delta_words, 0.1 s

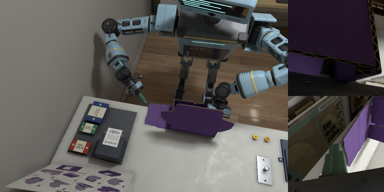R -69 984 608, 56 60 -57, 64 -75 -15, 0. L 298 970 427, -13 81 -57, 97 0 -22, 9. Base. Camera 1812, -6 83 55, 100 7 0

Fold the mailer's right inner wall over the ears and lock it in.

R right 22 down 15 near 8 tipaway 0 L right 3 down 15 near 4 tipnear 2 close 9 B500500500
